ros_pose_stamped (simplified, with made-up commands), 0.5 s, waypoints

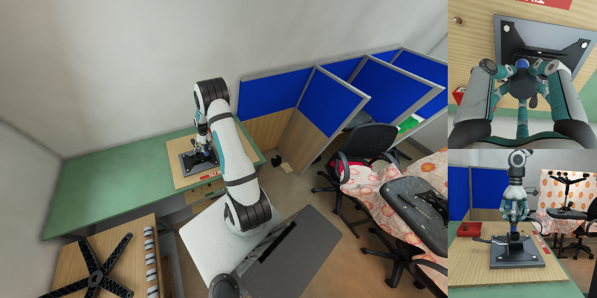R 592 -153 972, 0 0 -100, 89 46 0, 44, tips 0 -30 145, 28 -10 145, 18 24 145, -17 25 145, -29 -8 145. Base. Camera 2 140 1813, 47 -37 -80, -61 -79 0
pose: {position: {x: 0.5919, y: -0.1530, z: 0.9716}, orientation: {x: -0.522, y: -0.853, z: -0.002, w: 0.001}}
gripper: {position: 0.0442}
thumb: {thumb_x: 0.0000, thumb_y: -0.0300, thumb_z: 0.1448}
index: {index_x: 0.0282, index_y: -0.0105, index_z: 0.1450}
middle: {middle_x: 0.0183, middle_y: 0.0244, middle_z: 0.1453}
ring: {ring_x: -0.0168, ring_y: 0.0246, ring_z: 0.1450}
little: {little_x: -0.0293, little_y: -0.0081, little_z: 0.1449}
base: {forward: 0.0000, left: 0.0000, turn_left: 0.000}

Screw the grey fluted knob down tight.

pose: {position: {x: 0.5923, y: -0.1538, z: 0.9725}, orientation: {x: -0.874, y: -0.485, z: -0.001, w: 0.001}}
gripper: {position: 0.0295}
thumb: {thumb_x: 0.0000, thumb_y: -0.0040, thumb_z: 0.1299}
index: {index_x: -0.0083, index_y: 0.0026, index_z: 0.1196}
middle: {middle_x: -0.0058, middle_y: -0.0075, middle_z: 0.1189}
ring: {ring_x: 0.0047, ring_y: -0.0063, ring_z: 0.1206}
little: {little_x: 0.0087, little_y: 0.0009, little_z: 0.1199}
base: {forward: -0.0001, left: 0.0000, turn_left: 0.000}
